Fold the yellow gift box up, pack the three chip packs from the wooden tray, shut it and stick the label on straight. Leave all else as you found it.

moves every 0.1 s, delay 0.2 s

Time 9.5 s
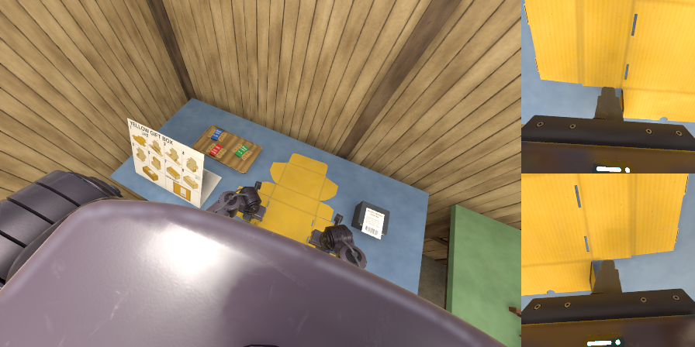C561 R561703280500600500591500459000e557618196 L491703313500600500591500459000e432618253

R532507535 L501507547
R530509536 L502509545
R528511535 L503511544
R523512532 L506512539
R517512528 L509512532
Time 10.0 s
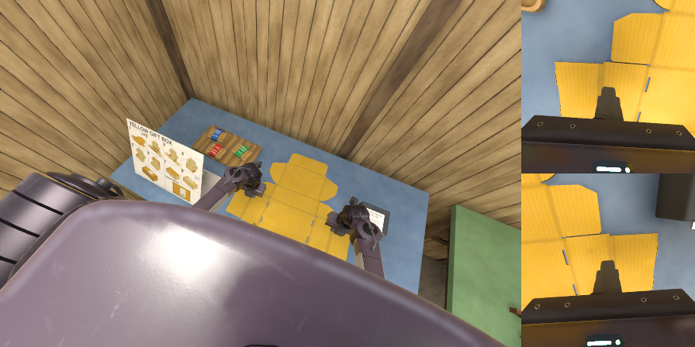C561 R580707298500600499591500459000e561621217 L492707338500600500591500459000e444620271

R511509519 L508509521
R507505510 L505505511
R503502503 L501502504
R500499500
hold
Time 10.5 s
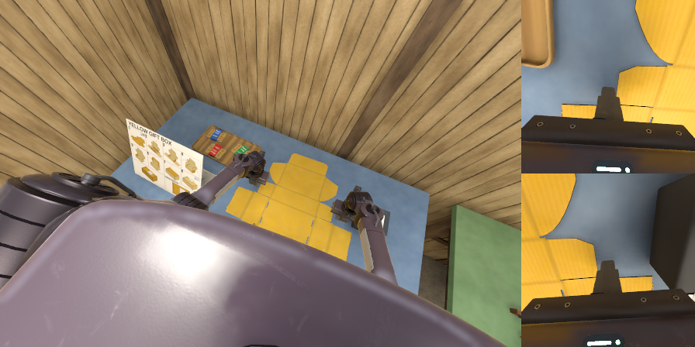C561 R589714311500600499591500459000e567618233 L495714353500600500591500459000e452616286

hold
R500508501 L501507500
R500514503 L502513500
R499509502 L503509499
R497501501 L504501498
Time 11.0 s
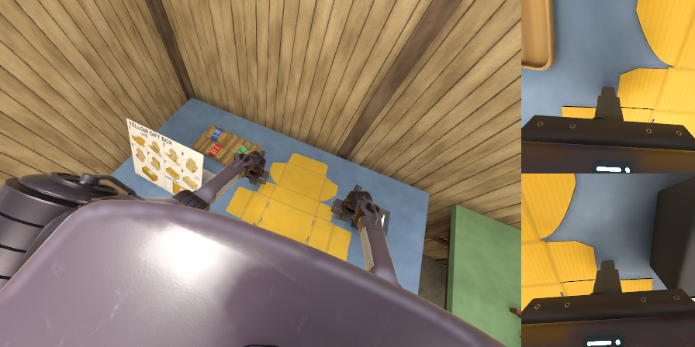C561 R589715312500600500591500459000e568618235 L495715354500600500591500459000e453616288

R493500501 L506500495
R491499502 L508499494
R494495501500499500500 L505495496
R495489501 L504489497
R493484502 L505484497
